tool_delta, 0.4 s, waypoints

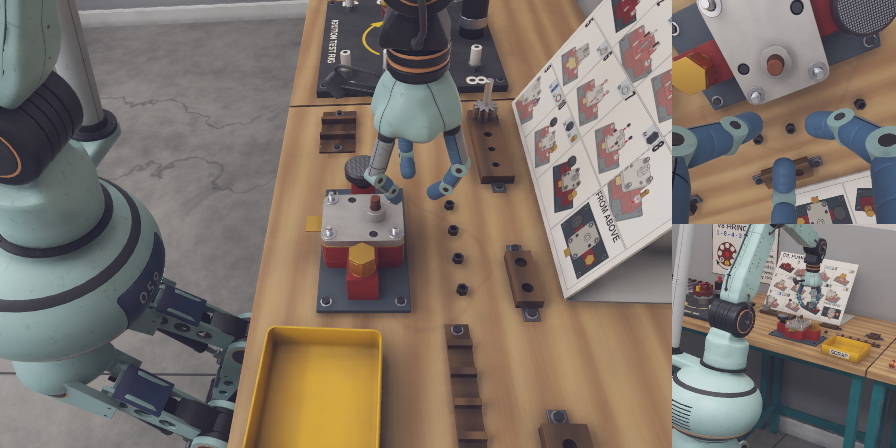R 63 412 458, 1 100 1, 81 -1 58, 35, tips 0 -26 146, 22 13 147, -22 13 147. Base. Camera 1359, -5 72 69, 100 7 0

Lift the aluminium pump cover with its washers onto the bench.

R539466500501501457501t500500500i500500500m499500500 B500500500
